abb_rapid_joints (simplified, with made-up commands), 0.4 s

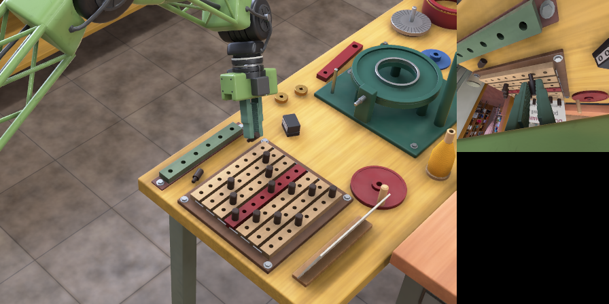R joints -2 54 78 -29 73 -65, 941 -78 54, -33 -47 -82, 94 -21 -26, 13. Torso joints 544. Camera 75 -783 1134, 53 47 -71, 69 -72 4
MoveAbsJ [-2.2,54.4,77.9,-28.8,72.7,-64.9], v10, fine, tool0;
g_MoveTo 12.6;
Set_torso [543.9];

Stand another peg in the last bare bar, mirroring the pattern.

MoveAbsJ [-4.8,56.7,77.5,-42.6,78.3,-52.4], v150, fine, tool0;
g_MoveTo 0.0;
